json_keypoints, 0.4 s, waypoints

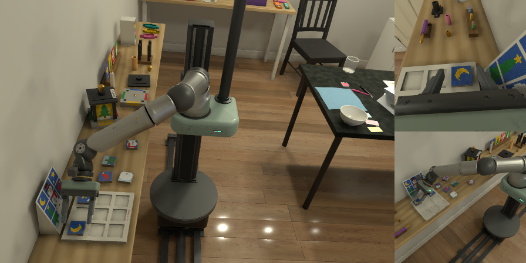R 703 -375 891, 79 1 -61, 1 -100 0, 66. Base. Camera 1343 -91 1799, -78 7 -63, 1 100 10
{"arm": {"points": [608.3, -376.1, 964.8, 702.6, -332.3, 890.9, 703.3, -418.6, 891.1]}, "base": [0.0, 0.0, 0.000]}

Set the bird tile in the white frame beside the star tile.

{"arm": {"points": [525.3, -365.4, 995.2, 618.8, -317.1, 923.1, 623.2, -403.4, 922.9]}, "base": [0.1, 0.0, 0.000]}
